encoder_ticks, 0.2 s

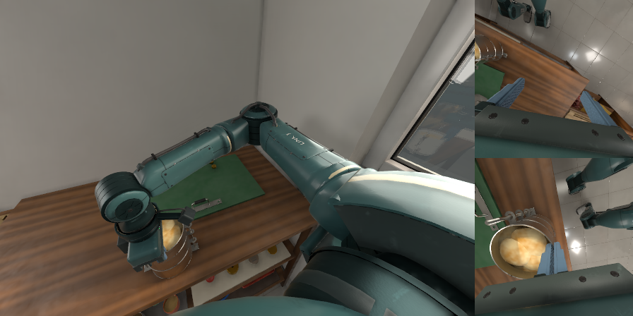R joints 93 19 -97 115 89 -83 20, 342 -16 147, 2 0 -100, -97 24 -2, 3. L joints -21 127 34 110 124 -85 36, 388 308 334, 0 0 -100, 0 100 0, 110. Torso joints 425. Base. Head -38 36. Camera 98 -54 549, 64 -50 -59, -61 -79 0
3102,2269,940,3360,3055,1100,2276,3,1807,3488,2433,3299,3462,1076,2458,110,425,0,0,2048,1617,2457

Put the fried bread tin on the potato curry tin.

3102,2269,940,3361,3056,1100,2275,0,1808,3488,2433,3299,3462,1076,2458,110,425,0,0,2048,1617,2457
